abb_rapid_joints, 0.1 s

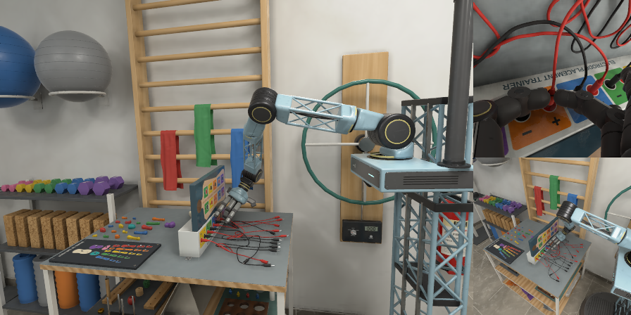R joints -1 73 -42 100 -68 -68 -11, 760 -226 865, 52 36 -77, -2 91 41, 4, tips 0 -15 159, 30 98 175, 0 12 162, -30 95 176. Torso joints 665. Camera 541 1211 1394, 10 -98 -15, -99 -10 -4
MoveAbsJ [-1.0,73.0,-41.7,100.1,-68.1,-67.8,-11.2], vmax, fine, tool0;
g_MoveTo 3.6;
Set_thumb [0.0,-14.7,158.6];
Set_index [30.3,98.0,175.5];
Set_middle [0.0,12.2,161.7];
Set_ring [-30.3,94.6,176.4];
Set_torso [665.4];

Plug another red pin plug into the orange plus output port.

MoveAbsJ [-1.1,73.1,-41.6,99.1,-68.5,-67.7,-10.8], vmax, fine, tool0;
g_MoveTo 0.0;
Set_thumb [0.0,2.3,146.7];
Set_index [30.3,97.9,175.5];
Set_middle [0.0,-15.9,139.5];
Set_ring [-30.3,94.6,176.3];
